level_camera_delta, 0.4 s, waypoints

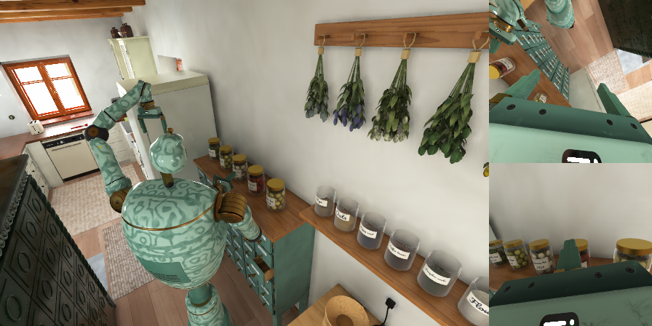R -122 730 1135, 61 -13 78, 78 -10 -62, 0. L -500 432 1139, 0 100 0, -98 0 21, 110. Camera 2260, -4 50 86, 100 8 0

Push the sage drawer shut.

R435636523492478489500 L500500500
